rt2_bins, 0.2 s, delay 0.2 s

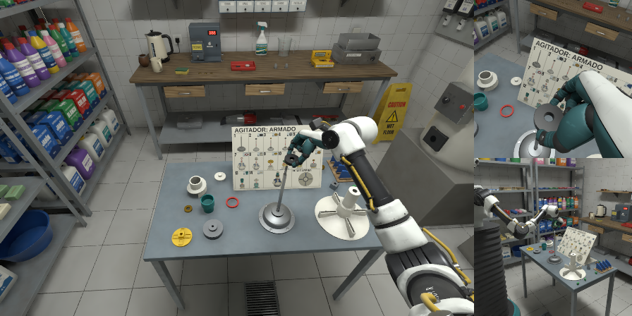R 539 -372 349, 10 44 -89, 98 -17 2, 27, tips 17 16 125, 15 71 125, 6 44 66, -10 42 59, -22 41 53. Base. Head -18 42. Camera 71 -32 845, 71 -23 -67, -31 -95 0

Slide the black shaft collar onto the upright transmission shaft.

0 128 127 129 128 129 127 224 128 128 128 128 128 128 128 128 128 128 128 128 128 128 128 128 128 128 128 128
